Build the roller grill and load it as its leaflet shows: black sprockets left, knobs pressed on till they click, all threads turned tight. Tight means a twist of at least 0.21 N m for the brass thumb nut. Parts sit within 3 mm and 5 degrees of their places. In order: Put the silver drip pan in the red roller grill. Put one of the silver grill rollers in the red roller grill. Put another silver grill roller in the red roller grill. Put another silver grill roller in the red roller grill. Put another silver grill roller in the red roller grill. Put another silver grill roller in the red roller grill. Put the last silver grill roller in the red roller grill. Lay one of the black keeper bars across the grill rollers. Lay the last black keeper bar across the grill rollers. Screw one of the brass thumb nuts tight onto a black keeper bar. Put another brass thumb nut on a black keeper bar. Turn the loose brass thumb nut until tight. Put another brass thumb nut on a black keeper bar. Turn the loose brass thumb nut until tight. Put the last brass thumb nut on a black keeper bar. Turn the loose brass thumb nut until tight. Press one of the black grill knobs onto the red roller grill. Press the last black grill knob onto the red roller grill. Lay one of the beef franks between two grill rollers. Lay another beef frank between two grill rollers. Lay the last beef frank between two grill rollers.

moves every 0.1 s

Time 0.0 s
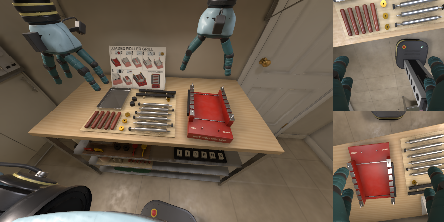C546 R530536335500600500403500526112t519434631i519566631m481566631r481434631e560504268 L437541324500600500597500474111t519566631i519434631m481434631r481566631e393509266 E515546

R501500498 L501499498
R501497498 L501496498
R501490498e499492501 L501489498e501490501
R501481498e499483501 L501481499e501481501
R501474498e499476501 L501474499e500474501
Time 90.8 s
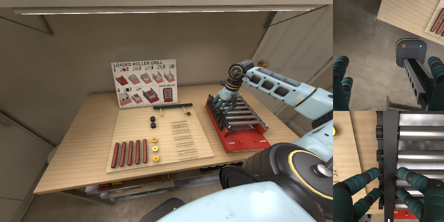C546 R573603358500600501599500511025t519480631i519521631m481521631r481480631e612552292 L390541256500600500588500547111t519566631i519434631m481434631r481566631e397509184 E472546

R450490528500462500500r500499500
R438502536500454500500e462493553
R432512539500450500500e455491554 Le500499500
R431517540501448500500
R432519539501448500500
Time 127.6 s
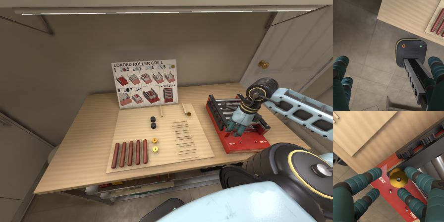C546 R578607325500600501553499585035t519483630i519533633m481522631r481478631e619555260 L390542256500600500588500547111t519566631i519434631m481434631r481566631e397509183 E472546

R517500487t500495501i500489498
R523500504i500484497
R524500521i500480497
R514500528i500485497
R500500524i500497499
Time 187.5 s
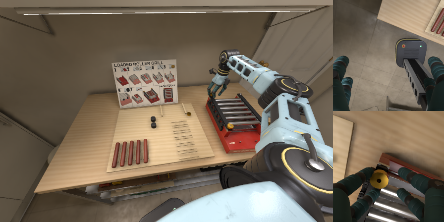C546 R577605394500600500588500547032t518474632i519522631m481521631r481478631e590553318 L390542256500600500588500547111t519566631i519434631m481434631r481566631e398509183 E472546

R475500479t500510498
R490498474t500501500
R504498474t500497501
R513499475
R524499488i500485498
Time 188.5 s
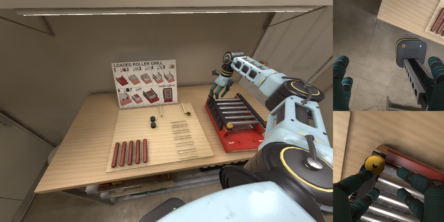C545 R580605391499600499588501548036t516468632i519520631m481522631r481478631e593553317 L390542257500600500588500547111t519566631i519434631m481434631r481566631e397509185 E472546

R474502512t502512498
R467502496t502516497
R476501481t502511498
R492497473t501501500
R506497472t500497501
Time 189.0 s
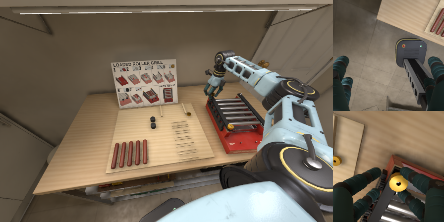C546 R570606389500600501588499547031t519482630i519529632m481522631r481478631e594553314 L390542256500600500588500547111t519566631i519434631m481434631r481566631e397509182 E472546

R513498474i500492498
R524498489i500485497
R532498507i500484497
R525500520i500492498
R509501524i500499500
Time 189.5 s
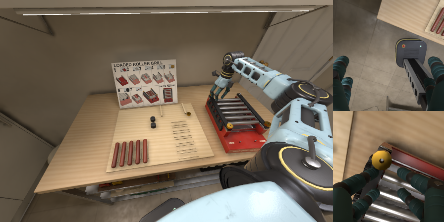C546 R580605388499600500588500547026t519478631i519519630m481522631r481478631e597553313 L390542256500600500588500547111t519566631i519434631m481434631r481566631e397509184 E472546

R495500524i500502501e476498521
R486500523i500503501e476497520
R475502512t502512498
R468502496t502515497
R476500480t501510498
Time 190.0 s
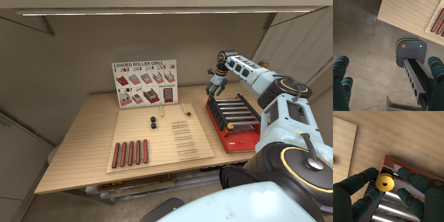C546 R573606392500600500588500547027t519478631i519521631m481522631r481478631e591553317 L390542256500600500588500547111t519566631i519434631m481434631r481566631e397509183 E472546

R491497473t500501500
R505497472t500498501
R513498474t500497501i500492499
R524499489t500498500i500485498
R532499507i500484497
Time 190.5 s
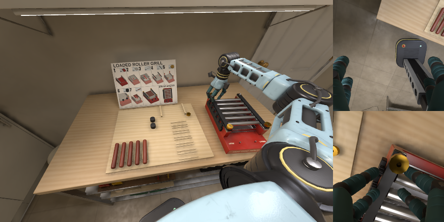C546 R574606384500600501588500547032t519479631i519527632m481522631r481478631e598553311 L390542256500600500588500547111t519566631i519434631m481434631r481566631e397509183 E472546

R525500520i500491498
R510500524i500499500
R496500523t500501500i500502501
R487500523t501507499i500503501
R475502511t502513498
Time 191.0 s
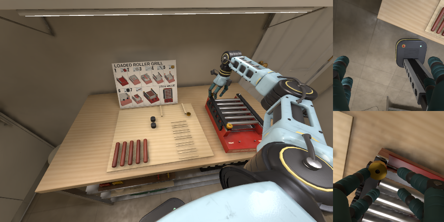C545 R578606393499600500588501548038t518467633i519521631m481522631r481478631e591553319 L390542257500600500588500547111t519566631i519434631m481434631r481566631e397509185 E472546

R468502495t502516497
R476500480t501510498
R491497473t500501500
R505497473t499497501
R513498475i500492498
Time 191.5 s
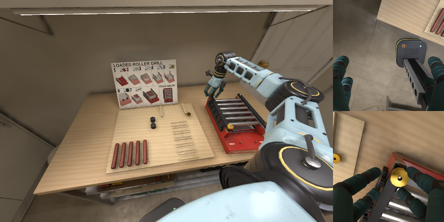C546 R571606387500600501588499547038t519481631i519535633m481522631r481478631e595553313 L390542256500600500588500547111t519566631i519434631m481434631r481566631e397509182 E472546

R525498489i500485497
R533498506t500499500i500484497
R525500519
R509501524i500498500
R495500524i500502501
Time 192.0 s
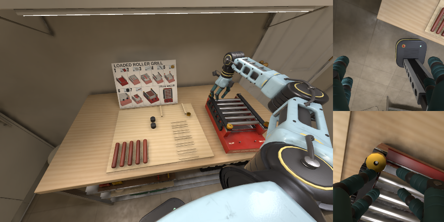C546 R581606389499600499588501547030t517473632i519519630m481522631r481478631e595554314 L390542256500600500588500547111t519566631i519434631m481434631r481566631e397509184 E472546

R486500523i500503501
R474502512t502512498
R467502496t502516497
R476500481t501510498i500501500
R492497473t500501500
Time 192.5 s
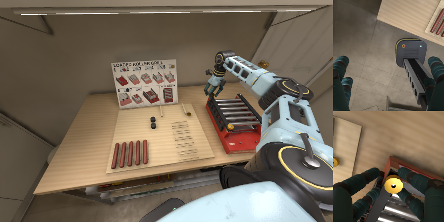C546 R570607390500600500588500547024t519481630i519521631m481522631r481478631e592554315 L390542256500600500588500547111t519566631i519434631m481434631r481566631e397509182 E472546

R506497472t500497501
R514498474i500493499
R524498488i500485498
R532498507i500484497
R525500520i500492498
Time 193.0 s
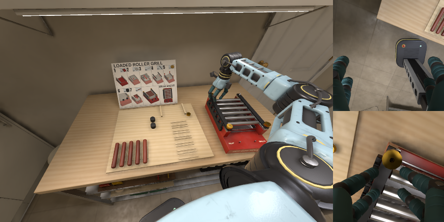C546 R577606386500600501589500547028t519478631i519522631m481522631r481478631e598553312 L390542256500600500588500547111t519566631i519434631m481434631r481566631e397509184 E472546

R509501525i500499500e479498519 Le501499501
R495500524i500502501
R487500523t501506499i500503501
R475502512t502513498
R468502495t502516497
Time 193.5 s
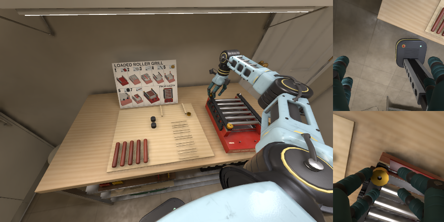C546 R577606394499600500588501547032t518473632i519521631m481522631r481478631e590553319 L390542256500600500588500547111t519566631i519434631m481434631r481566631e398509184 E472546

R476500480t501510498
R492497474t500501500
R510497484t499497501
R518498495i500492498
R515498501i500488498
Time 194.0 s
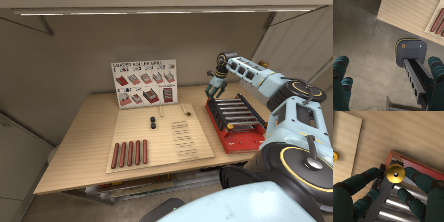C546 R573606388500600501588500547033t518479631i519528632m481522631r481478631e595553314 L390542256500600500588500547111t519566631i519434631m481434631r481566631e397509182 E472546

R508499502t500499500i500490498
Ri500497499
Ri500500501
Ri500501500
R502499499
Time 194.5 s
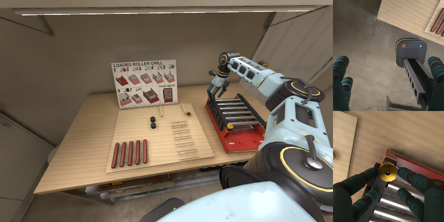C546 R575606389500600500588500547027t518478631i519521631m481522631r481478631e595553314 L390542256500600500588500547111t519566631i519434631m481434631r481566631e397509183 E472546

R509500503
R516502509
R511503515
R500503517
R482503506t500511498
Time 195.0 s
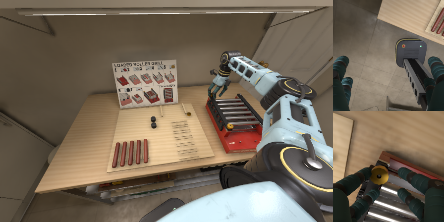C546 R578606393499600500588501547036t518470632i519521631m481522631r481478631e591553318 L390542256500600500588500547111t519566631i519434631m481434631r481566631e398509184 E472546

R471502492t500512498
R476500479t500508498
R490498474t500501500
R504498473t500498501
R513499475t500497501
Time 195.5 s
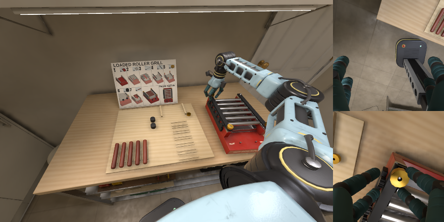C546 R571607387500600501588499547038t518480631i519534632m481522631r481478631e595553313 L390542256500600500588500547111t519566631i519434631m481434631r481566631e397509182 E472546

R525499489i500485498
R533498506i500484498
R525499520i500491499
R509501524i500499500
R494500524i500502500
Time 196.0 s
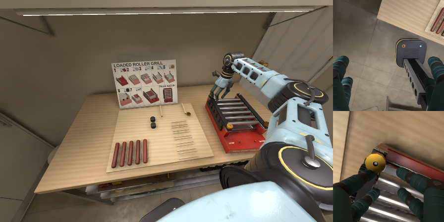C546 R581607389499600499588501547031t517472632i519519631m481522631r481478631e595554315 L390542256500600500588500547111t519566631i519434631m481434631r481566631e397509184 E472546

R486501523
R474502512t503512498
R468502496t502516497
R475500480
R491498473t500501500
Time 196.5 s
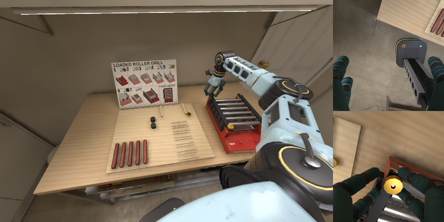C546 R571607390500600500588500547024t519481630i519521631m481522631r481479631e592554316 L390542256500600500588500547111t519566631i519434631m481434631r481566631e397509182 E472546

R505497472t500497501
R514498474
R525498488i500485498
R532498507i500484498
R525500520i500491498
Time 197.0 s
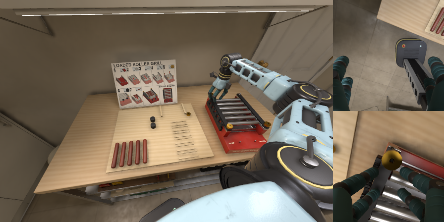C546 R577606386500600501589500547028t519479631i519522631m481522631r481478631e598553312 L390542256500600500588500547111t519566631i519434631m481434631r481566631e397509184 E472546

R509501524i500499500e479498519 Le501499501
R495500524
R487501523t501507499i500503501
R476502512t502513498
R469502494t501515497
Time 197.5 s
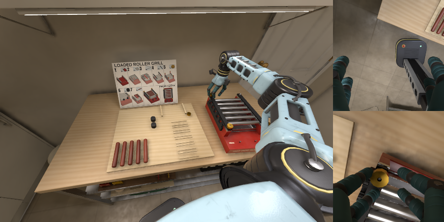C546 R576606394499600500588501547032t518474632i519521631m481522631r481478631e590553319 L390542256500600500588500547111t519566631i519434631m481434631r481566631e398509184 E472546

R476500479t501510498
R491498472t500501500
R505497473t500497501
R513499476i500492498
R523499492i500485497
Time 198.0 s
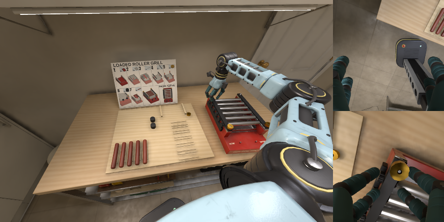C546 R572607385500600501589499547038t519479631i519533633m481522631r481478631e597553311 L390542256500600500588500547111t519566631i519434631m481434631r481566631e397509182 E472546

R530498511i500484497
R524499521i500491498
R510500522i500499500
R499501519i500502501
R491502517t501510498i500503501
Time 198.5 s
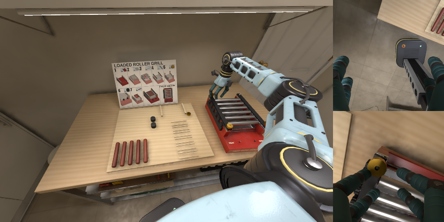C545 R580606391499600500588501548037t517467633i519520630m481522631r481478631e593553317 L390542257500600500588500547111t519566631i519434631m481434631r481566631e398509185 E472546

R479502506t502514497
R470502492t502516497
R476500482t501513497
R489498478t500501500
R501498478t499497501
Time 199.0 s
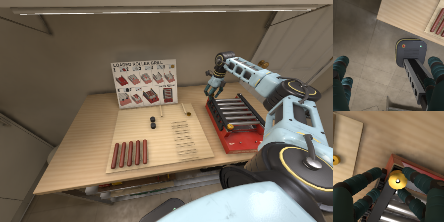C546 R570607388500600501588500547031t519483630i519530632m481522631r481479631e594553314 L390542256500600500588500547111t519566631i519434631m481434631r481566631e397509182 E472546

R510499480t499495501i500491498
R523498491i500485498
R533497506i500481497
R527499517i500485497
R512501521i500497500
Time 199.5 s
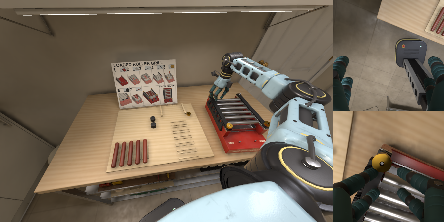C546 R579606389499600500588501547029t518474631i519519630m481522631r481478631e596553314 L390542256500600500588500547111t519566631i519434631m481434631r481566631e397509184 E472546

R499501519t501504500i500503501
R491502517t501510499
R478502506t502514499
R468502494t502517497i500502500
R475501484t502514497
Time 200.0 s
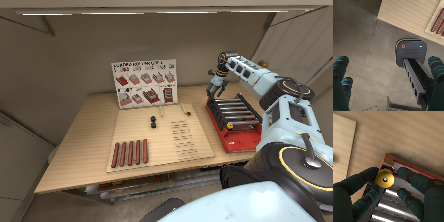C546 R574607392500600500588500547027t518479631i519521631m481522631r481478631e592554317 L390542256500600500588500547111t519566631i519434631m481434631r481566631e398509183 E472546

R489498479t501502499
R501497478t500496501
R509498481i500490498
R522498493i500484498
R532498508i500482497
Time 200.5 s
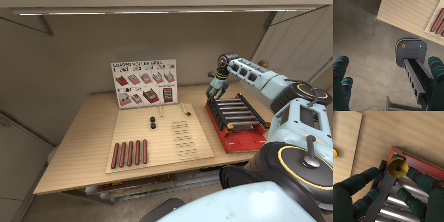C546 R574607385500600501588500547034t519479631i519528632m481522631r481478631e597553311 L390542256500600500588500547111t519566631i519434631m481434631r481566631e397509182 E472546

R526499518i500486497
R511501518i500498499
R494501508i500503501
R485502500t501510498
R486502498t502512498i500504501
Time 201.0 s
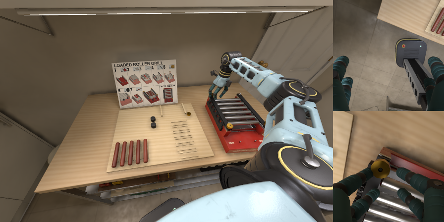C546 R578606390500600500588500547031t518473632i519520631m481522631r481478631e594554316 L390542256500600500588500547111t519566631i519434631m481434631r481566631e398509184 E472546

R492501498t501510498
R497499498t501507498
hold
hold
R499499498500513500500e500497501
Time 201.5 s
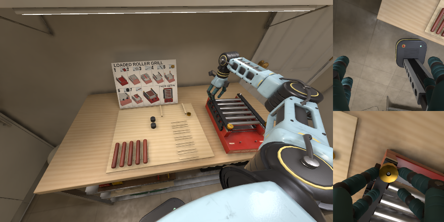C546 R575607389500600500588500547026t519480630i519522631m481522631r481478631e595554314 L390542256500600500588500547111t519566631i519434631m481434631r481566631e398509183 E472546

R497499497500525500500
R497499497500524500500t500502500
hold
R500499499t499501500
hold
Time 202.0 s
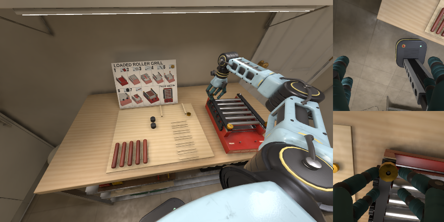C546 R574607388500600500597500525026t519480631i519522631m481522631r481478631e595553314 L390542256500600500588500547111t519566631i519434631m481434631r481566631e398509183 E472546

Rt499500500
Ri500495500m500496500r500505500
hold
Rt501500500i500495500m500496500r500505500
Ri500499500m500496500r500505500
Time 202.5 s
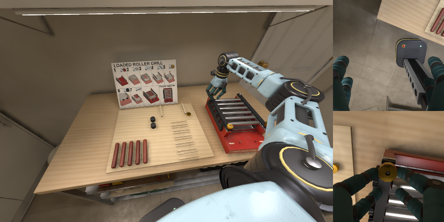C546 R574607389500600500597500524024t519479631i519519631m481518631r481483631e595553314 L390542256500600500588500547111t519566631i519434631m481434631r481566631e397509183 E472546

Ri500501500m500496500r500503500
Rt500509497i500486495m500488496r500513495
Rt500518493i500472487m500476488r500525487
Rt500525488i500463478m500468480r500532479
R500499499500501500500t500523489i500465479m500477484r500523484
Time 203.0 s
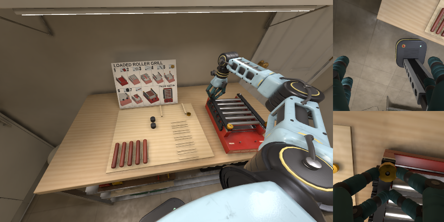C546 R574607388500600500597500524020t519481630i519517631m481506627r481496626e595553314 L390542256500600500588500547111t519566631i519434631m481434631r481566631e397509183 E472546

R498499499500508500500t500524489i500465480m500478486r500521486
R497499498501516500500t499523490r500521487
R496499498501522500500
R496499499500524500500
R496498499500525501500
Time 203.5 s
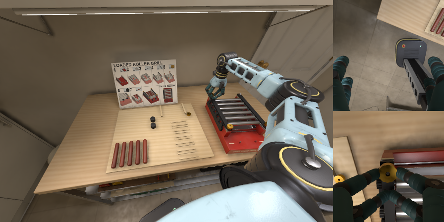C546 R573607388500600500600500499020t517482630i519517631m481506626r481496626e594553314 L390542256500600500588500547111t519566631i519434631m481434631r481566631e397509183 E472546

R496498499500525501500i500466481m500479488
R496499499500525500500
R496499499500523500500t502522490r500520487
R497499499500517500500
Rt502521491i499467482m500480488r500519488
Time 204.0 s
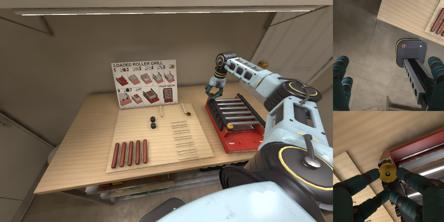C546 R572607389500600500595500468020t517482630i519517631m481506627r481496627e594554315 L390542256500600500588500547111t519566631i519434631m481434631r481566631e397509183 E472546

Ri499467482
Ri499467482
Ri499467482m500481488
Rt501516494i499474488m500485492r500514492
R499499499500500500500t500505498i500491497m500495497r500505497
Rt500499500i500501500m500501500r500499500
R500499499500499500500t500497500i500503500m500503500r500497500
R500499499501499500500t500495500i500504500m500505500r500495500
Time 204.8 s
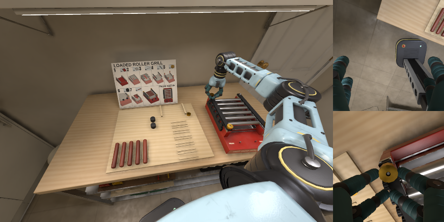C546 R571607389500600500595500468026t517479630i519520631m481509628r481493627e594554315 L390542256500600500588500547111t519566631i519434631m481434631r481566631e397509183 E472546

R500499498501498500500t501491500i500507499m500514502r500485502
R500497498t501493501i500507500m500515503r500483503
R500488499500500500500t501498501i500504500m500513503r500485503
R500479499499505500500m500508502r500491502
R493476496497515502500m500505501r500495501
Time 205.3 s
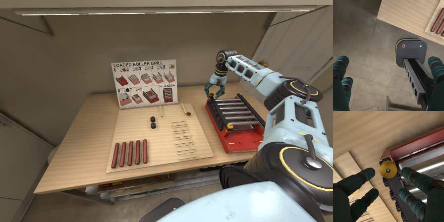C546 R571603389500600500594500467037t518473631i519526631m481524631r481476630e594553315 L390542256500600500588500547111t519566631i519434631m481434631r481566631e397509183 E472546

R485481492494527503500r500497501
R475494487490541506500
R469506484488551509500
R465516481489558512500e507504495
R464520480491560515500e517503487
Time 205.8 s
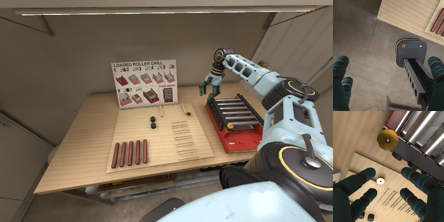C546 R560603383485599492553501415037t518474631i519526631m481526631r481474631e593553316 L390542256500600500588500547111t519566631i519434631m481434631r481566631e398509183 E472546

R464523478493561517500
R464524478496561518500
R465524478499560518500
R468522480501556517500
R474517483503546515500
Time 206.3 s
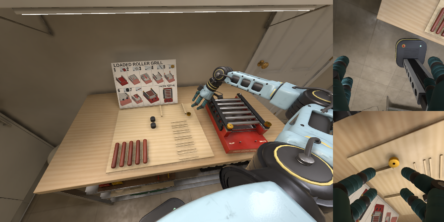C546 R544613376463592514468501405037t518474631i519526631m481526631r481474631e604554304 L390542256500600500588500547111t519566631i519434631m481434631r481566631e397509183 E472546

R481512487503534512500
R489507492503519507500
R495503495501509504500
hold
hold
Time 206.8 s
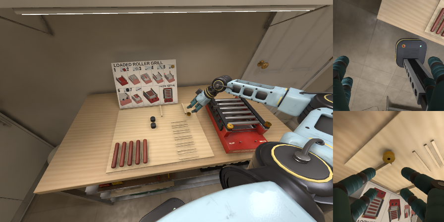C546 R540615373460588525446500416037t518474631i519526631m481526631r481474631e608553299 L390542256500600500588500547111t519566631i519434631m481434631r481566631e397509183 E472546

hold
R492504504
R485510508501499500500
R482519510
R485526508
R491527504
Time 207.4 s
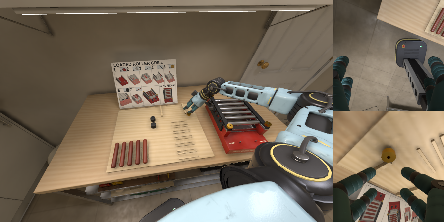C546 R535621376459588525447500415037t518474631i519526631m481526631r481474631e604555304 L390542256500600500588500547111t519566631i519434631m481434631r481566631e398509183 E472546

R496525501
R499522499
R500519498
R500512499
hold
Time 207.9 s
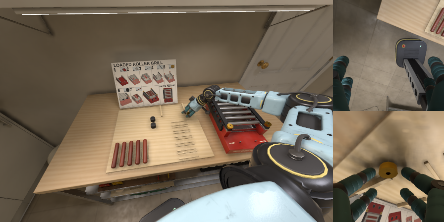C546 R534631377459588526447500415037t518474631i519526631m481526631r481474631e602557307 L390542256500600500588500547111t519566631i519434631m481434631r481566631e397509183 E472546

R500501499
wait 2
Rt500505500i500496500m500495500r500505500
hold
Rr500505500
Rt500505500i500495500m500495500r500505500
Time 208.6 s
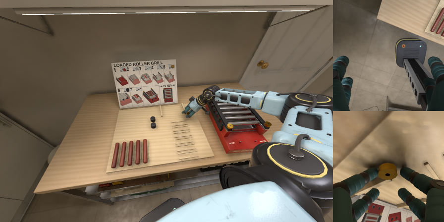C546 R534631377459588526447500415031t518478631i519525631m481522631r481478631e602557307 L390542256500600500588500547111t519566631i519434631m481434631r481566631e398509183 E472546

Rt500505500m500495500r500505500
Ri500501500
Rt500504499i500493498m500494498r500507498
Rt500509497i500485495m500487495r500514495
Rt500512495i500478493m500482493r500519492
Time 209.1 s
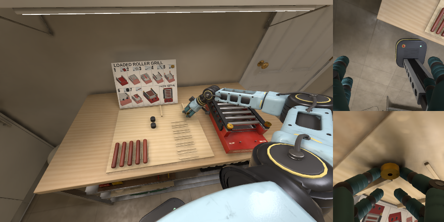C546 R534631377460588526447500415023t518483631i519521630m481514629r481486630e602557307 L390542256500600500588500547111t519566631i519434631m481434631r481566631e398509183 E472546

Ri500481494r500515494
R500494499t500512495
R500483499t500511496i500484495m500495498r500505498
R503468500t500508498i500487497m500499500r500501500
R507455501500501500500t500504499i500492498m500504502r500496502
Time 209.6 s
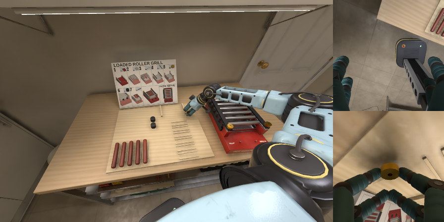C546 R534626377460588526447500415021t518484630i519521631m481507627r481494627e603556305 L390542256500600500588500547111t519566631i519434631m481434631r481566631e398509183 E472546

R518447504500505500500t500503499i500493498m500505502r500495502
R532445508500511500500
R546448513500516500500m500502501r500498501
R556455516499519499500t500506499i500491498m500499500r500501500
R562462518499521499500t500508498i500489497m500496499r500504499
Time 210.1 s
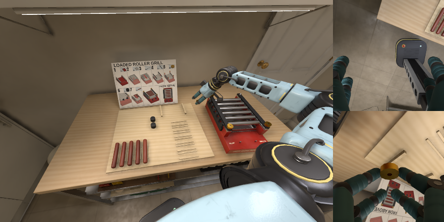C546 R548605381464588532434500425022t518482631i519521631m481511629r481490629e608552299 L390542256500600500588500547111t519566631i519434631m481434631r481566631e398509183 E472546

R566469519499523499500i500487496m500495498r500505498
R568474520500524500500t500507498i500489497m500497499r500503499e507498489
R570478520500524500500t500505498i500491497m500501500r500499500e505500493
R571482521500524499500t500504499i500493498m500504501r500496501e502501497
R572485521499525499500t500503499i500494498m500505501r500495501e499501502
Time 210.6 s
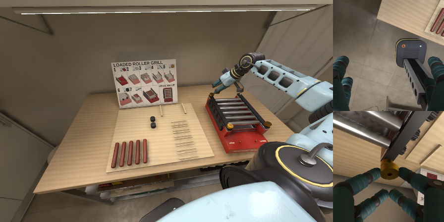C546 R578593390477588541413500451022t518483631i519521631m481509628r481492628e610550294 L390541256500600500588500547111t519566631i519434631m481434631r481566631e397509183 E472546

R572489521499525499500i500495498m500504501r500495501
R573492521500526499500i500494498m500502501r500498501
R571496520500526499500t501506499i500491498m500498500r500502500
R569501519500526499500t501507498i500489497m500495499r500505499
R559506516500523499500i500488497m500495498r500505498
